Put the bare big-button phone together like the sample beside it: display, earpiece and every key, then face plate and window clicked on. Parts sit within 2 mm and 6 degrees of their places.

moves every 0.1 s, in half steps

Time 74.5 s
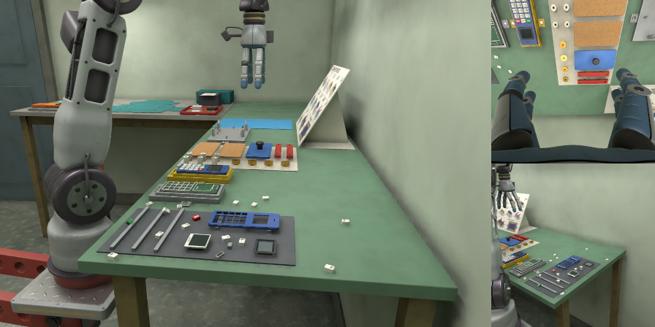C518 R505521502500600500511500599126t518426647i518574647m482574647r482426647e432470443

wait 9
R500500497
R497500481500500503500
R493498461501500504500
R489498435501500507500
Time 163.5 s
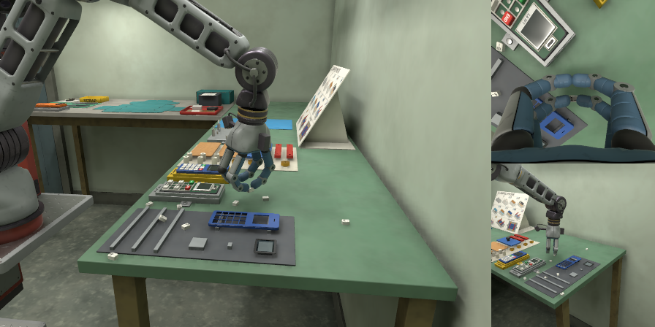C518 R499571427489599511577501564000t518492630i518506630m482512631r482488631e420463427

R464482531474590488500
R459490532479592494500
R459498530485592497500
R458500525492592499500
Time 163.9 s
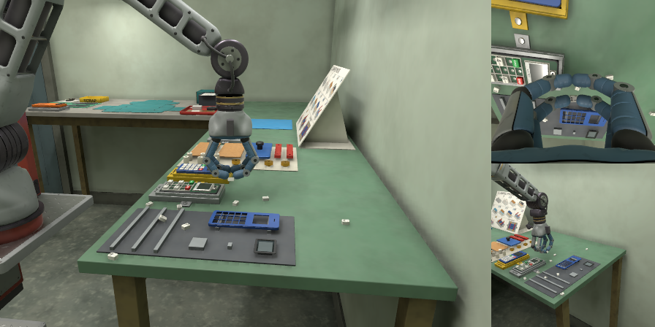C518 R491568434500600495600500497000t518492630i518506630m482512631r482488631e410456433

R459500520500592500500
R458500518506592498500
R455498515510592494500
R452496512515592487500
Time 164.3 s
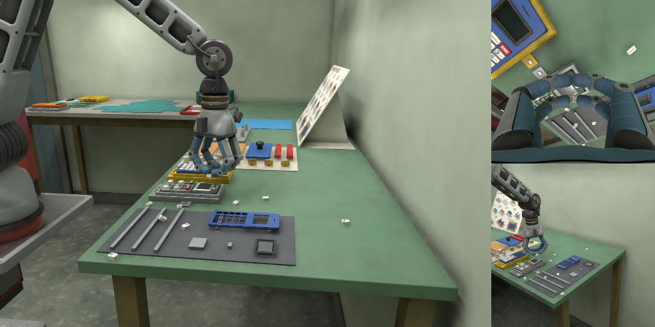C518 R482568438499600498577499436000t518492630i518506630m482512631r482488631e403453434

R453494509517590480500
R450496509516590473500
R456500507511582470500
R466502503506570471500
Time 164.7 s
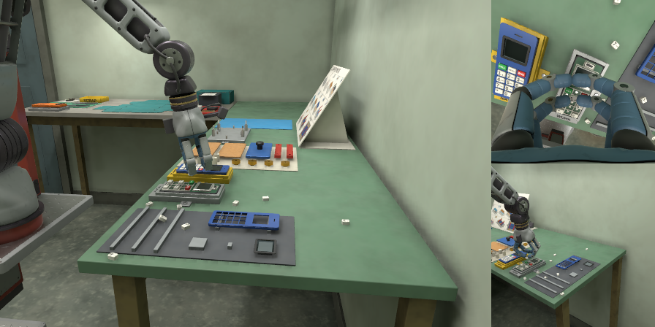C518 R472567439519598503524499403000t518492630i518506630m482512631r482488631e386447433

R476504500503560473500
R483506499503548479500
R490508501502528487500
R497510500
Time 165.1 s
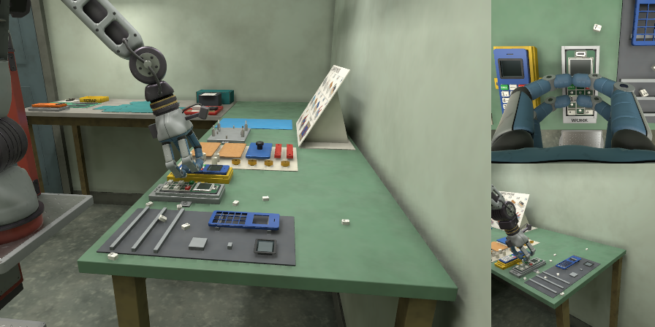C518 R469568439533594497490500400000t518492630i518506630m482512631r482488631e378445433

R500506500499502498500
hold
hold
hold
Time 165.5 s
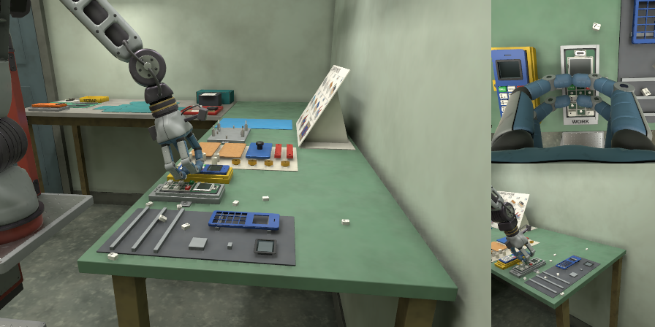C518 R469569439534594496489500401000t518492630i518506630m482512631r482488631e379445433

R504504502501500502500
R508510503503500503500
R507514505
R503514503
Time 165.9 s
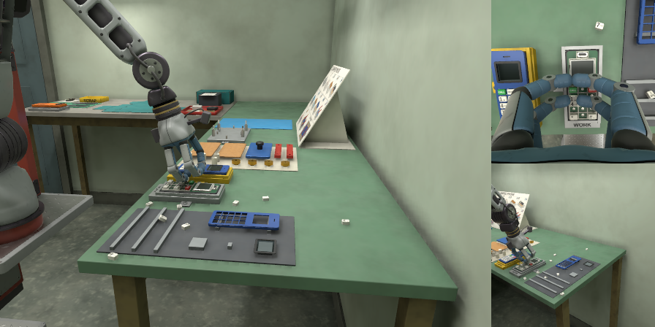C518 R470570440533594497489501401000t518492630i518506630m482512631r482488631e381446434

R500512500
R500510500
R500506500
hold
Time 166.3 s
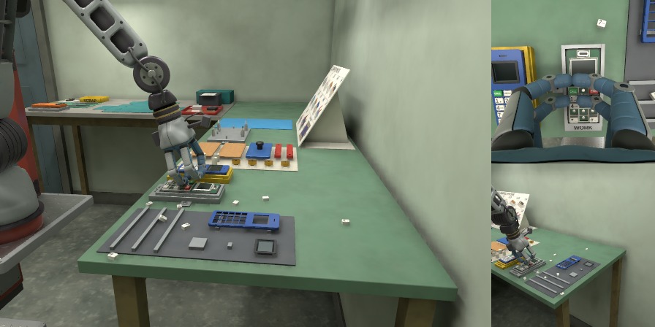C518 R470573440533594497489501401000t518492630i518506630m482512631r482488631e383446434

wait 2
Rt500499500i500501500m500497498r500503498
Rt500495501i500506501m500501499r500499499
Rt500492501i500509501m500503499r500496499
Ri500508501m500504500
Rm500503500
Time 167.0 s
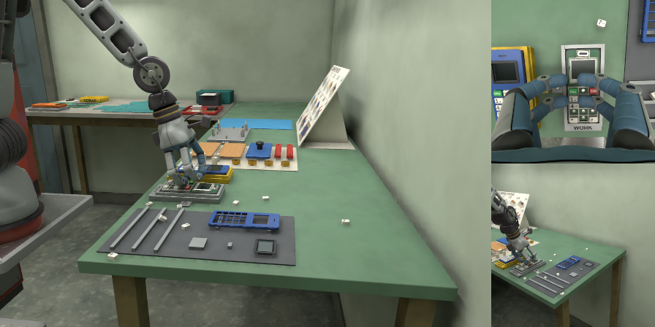C518 R470573440533594497489501401014t518485631i518514631m482515631r482485630e383446434

hold
hold
R500498500
R502490499
R505478496500502500500
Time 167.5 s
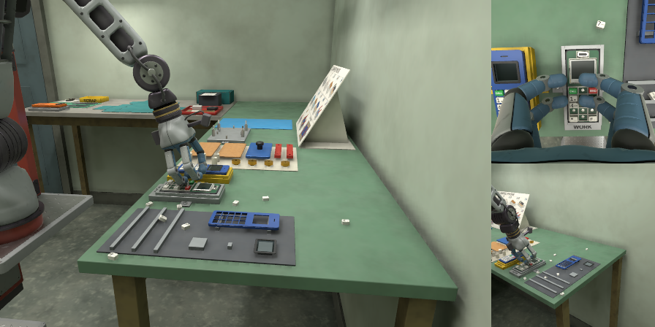C518 R470571440533594497489501401015t518484631i518516631m482516630r482484630e382446434

R522474486500508500500
R544478475499514498500
R568488460499518498500
R583494452499518498500
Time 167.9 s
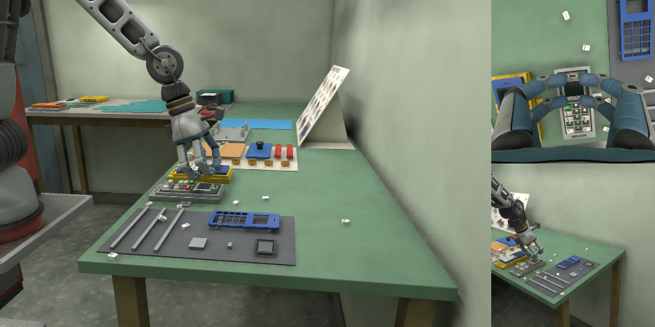C518 R481567433533594493479500402015t518484631i518516631m482516630r482484630e386447433

R589502450500518500500
R586504453499518498500
R570514458499520498500
R550522470499518498500
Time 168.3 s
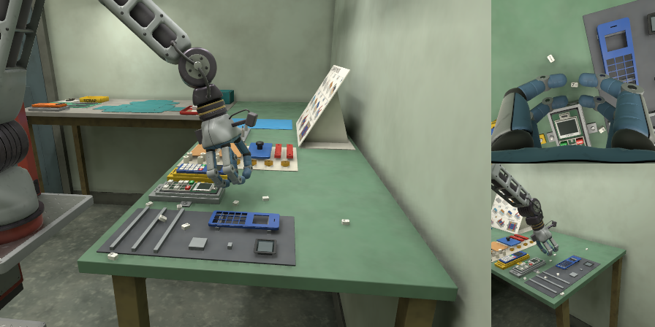C518 R497569424532594489466500406015t518484631i518516631m482516630r482484630e400452431

R527526482499512498500
R510522494499506498500
hold
hold
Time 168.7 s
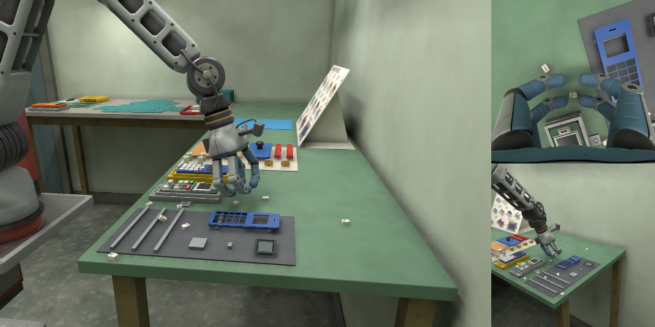C518 R499573423531594487462500407015t518484631i518516631m482516630r482484630e406454431

R500500500
hold
R500502500t500499500i500501500m500501500r500499500
R500510500t500498500i500502500m500502500
R500520500r500499500
R500524500m500501500r500499500
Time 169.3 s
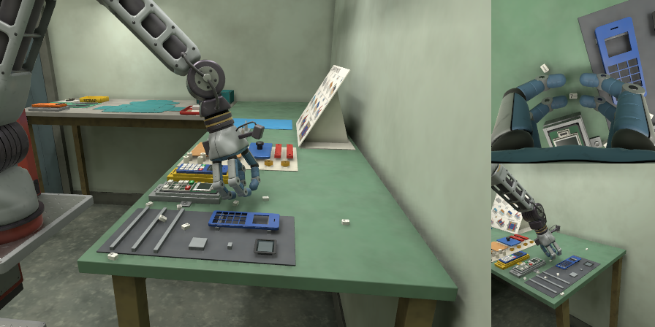C518 R499575423532594487462500407018t518483631i518517631m482517631r482483630e407455431

R500518500502502499500
R500514500
R500510500500500500500
R500506500
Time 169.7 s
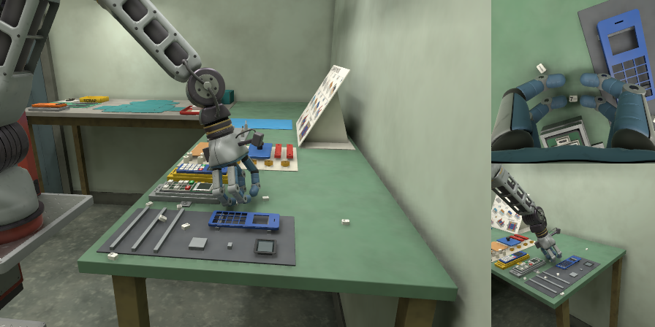C518 R499578423532594487462500408019t518483631i518518631m482518631r482483631e409456431

hold
hold
Rt500504500i500496500m500497500r500503500
Rt500506500i500494500m500495500r500505500
Rm500495500r500505500
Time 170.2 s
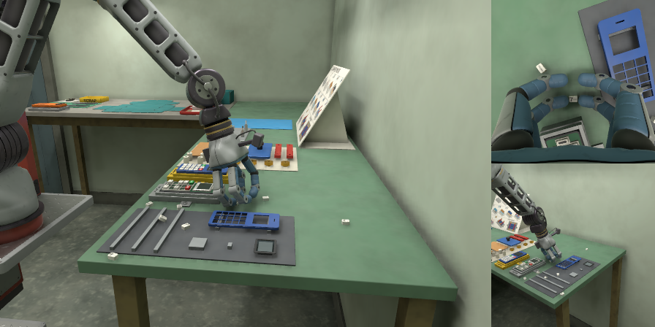C518 R499578423532594487462500408011t518487631i518514631m482514631r482486631e409456431

Rt500504500i500494500m500495500r500505500
Rt500503500i500494500m500495500r500505500
Rt500503500i500494500m500498500r500502500
Rt500504499i500494499m500500499r500500499
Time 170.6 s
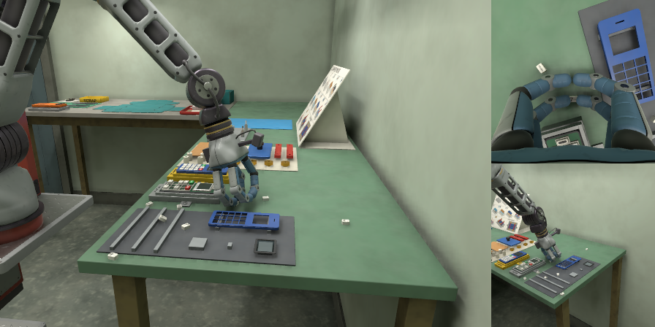C518 R499578423532594487462500408001t518490631i518508631m482512632r482488632e409456431

Rt500504499m500500499r500500499
R500496500t500504499
R500488500t500500499i500498499m500497499r500503499
R497474503500498500500t500500499i500496498m500496498r500504498
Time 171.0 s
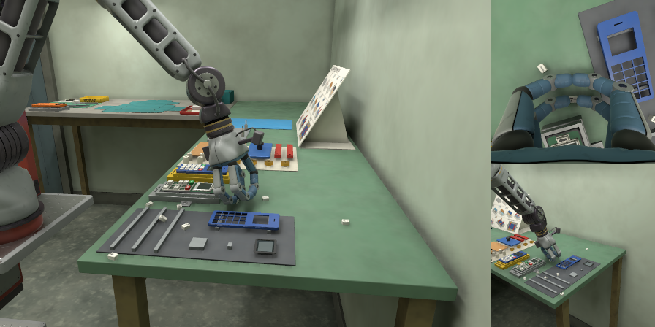C518 R499577423532594487462500407000t518492631i518506631m482512631r482488631e408455431

R491460505500492500500
R474452512500488500500t500501499
R447456524500486500500
R422470535500484500500
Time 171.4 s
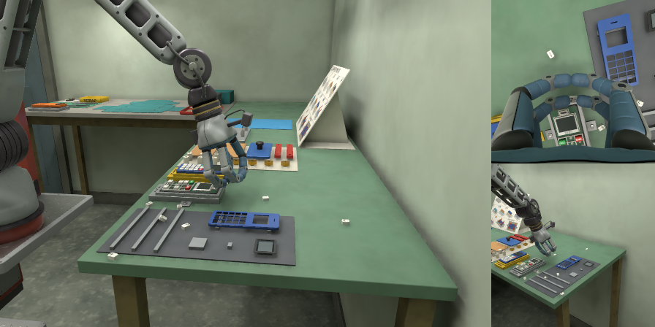C518 R491568427533594490470500405000t518492630i518505631m482512631r482488631e399451431

R409486541500484500500
R403498544500484500500
R405500543501484502500
R415502539501486502500
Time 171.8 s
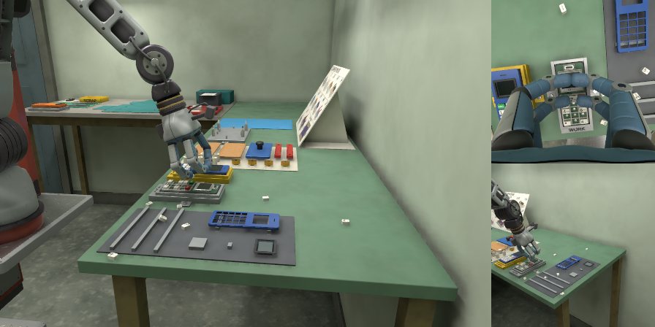C518 R472567435534594494481500402000t518492630i518505631m482512631r482488631e381446433

R431502533500486503500
R450506522498488501500
R472512514500492500500
R488512505501496502500
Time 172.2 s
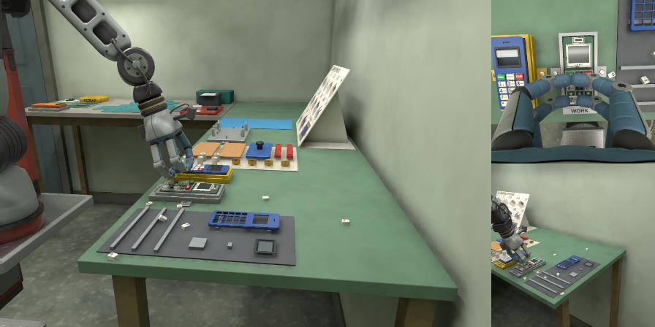C518 R463568439535594495488500401000t518492630i518505631m482512631r482488631e373444433

R497506503501498502500
hold
hold
hold
R505506503
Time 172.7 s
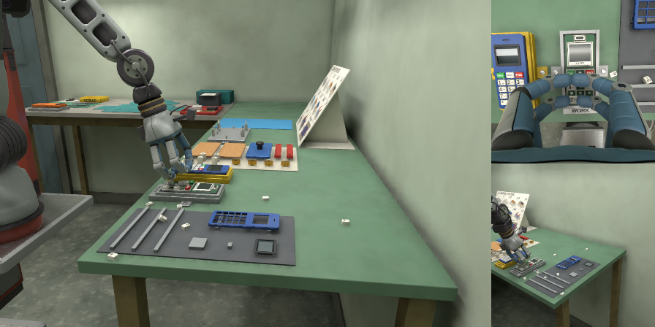C518 R463569440534594496489500401000t518492630i518505631m482512631r482488631e373444433

R510510505501500502500
R508514503
R504512502
R501512502
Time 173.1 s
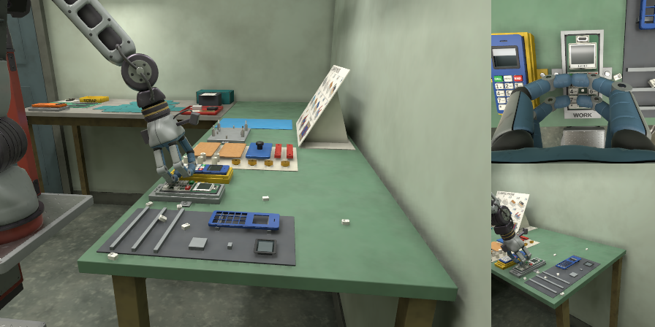C518 R464571440534594497489501401000t518492630i518505631m482512631r482488631e377445433

R500510500
hold
R500502500
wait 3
Rt500500499i500500498m500497498r500503498
Rt500496500i500506499m500500499r500499499
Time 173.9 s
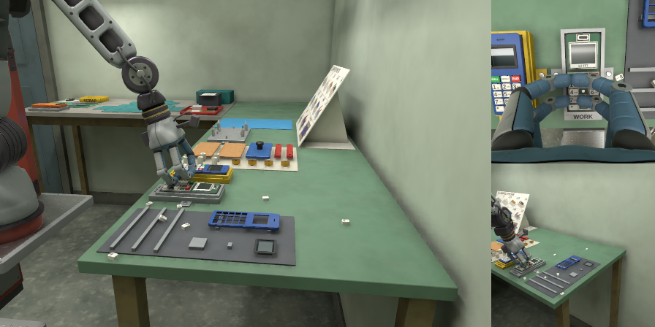C518 R464573441534594497489501401000t518491630i518505630m482512631r482488631e378445434

Rt500493500i500510500m500503500r500497500
Ri500510501m500504500r500496500
hold
hold
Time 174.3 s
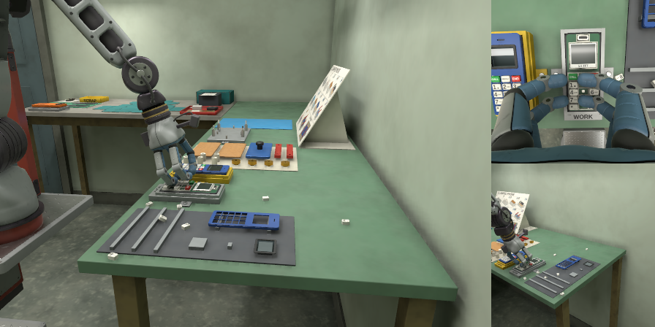C518 R464573441534594497489501401014t518485630i518515631m482516631r482484631e378445434

hold
hold
R499490498501498502500
R500478494503496503500
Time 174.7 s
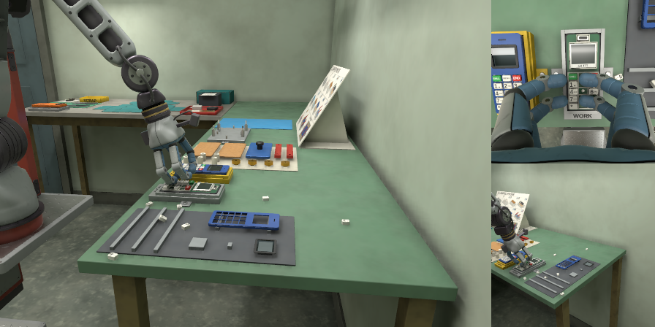C518 R464572441533594497490501401016t518484630i518516631m482516631r482484631e377445433

R502476477507490508500
R503484458512484514500
R504490444516480515500
R507496423518474518500
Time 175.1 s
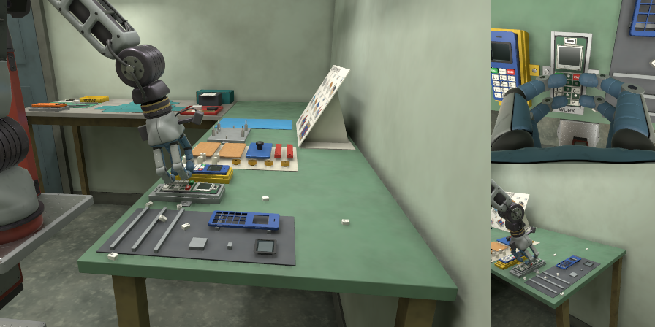C518 R464568432524597510501510400016t518484630i518516631m482516631r482484631e377445431

R506502400521470521500
R506508400521468524500
R506512418518470524500
R504518449511476519500
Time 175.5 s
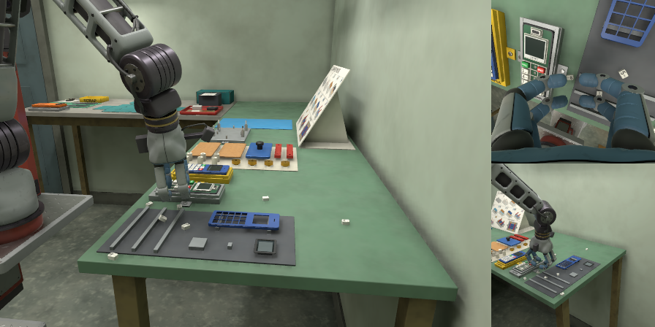C518 R465570413504596527519526405016t518484630i518516631m482516631r482484631e391449421

R502520475506486513500
R499514493502494506500
R500508497
hold
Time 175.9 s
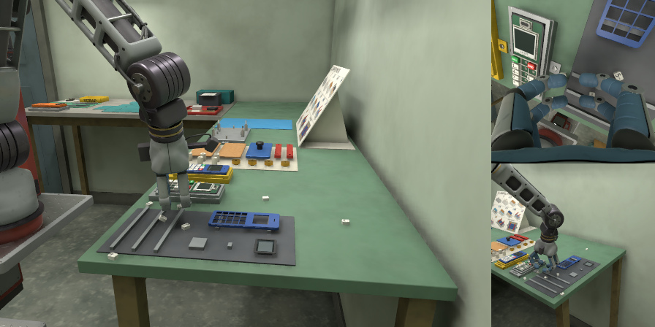C518 R465572412499596529522528407016t518484630i518516631m482516631r482484631e397451418

hold
R499488498497500500500
R499478493490502501500
R499484474475506498500
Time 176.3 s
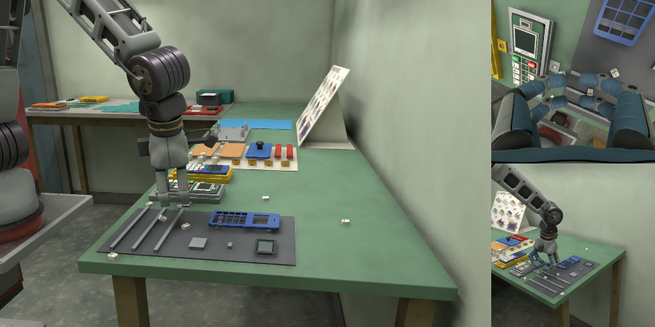C518 R465570410499597524521524405016t518484630i518516631m482516631r482484631e395450418

R502502459461510497500
R503514466466508497500
R503518485477506498500
R500514497
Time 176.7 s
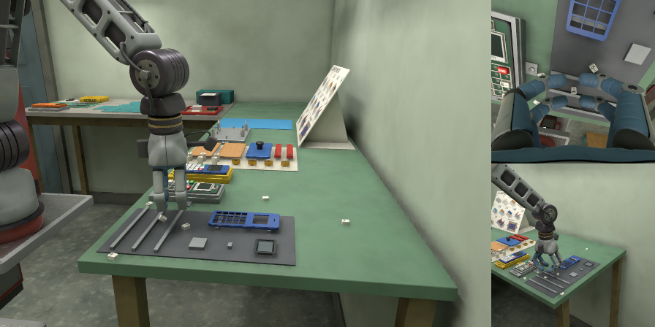C518 R465572404502600503516503401016t518484630i518516631m482516631r482484631e394450421

hold
hold
hold
R500510500497496500500
R498520501494494500500
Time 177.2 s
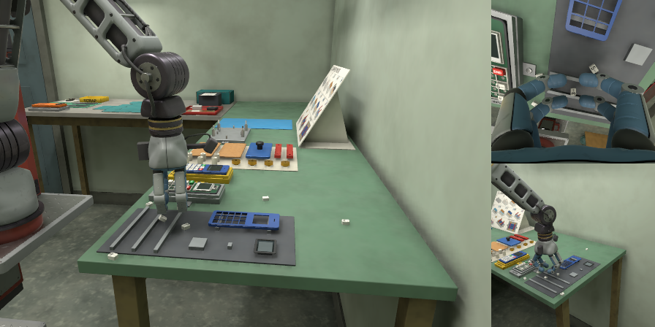C518 R465574404502600502518501402016t518484630i518516631m482516631r482484631e394450421

R500524503
R498520501
R500514500499500498500
R500508500
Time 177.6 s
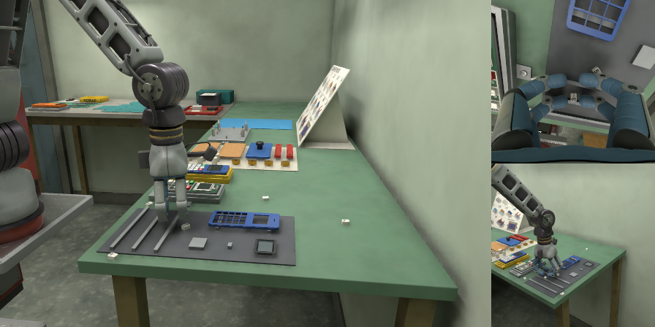C518 R465578404502600500519500402016t518484630i518516631m482516631r482484631e396451421

R500504500
hold
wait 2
Rt500504500i500496500m500497500r500503500
Rt500505500i500495500m500495500r500505500
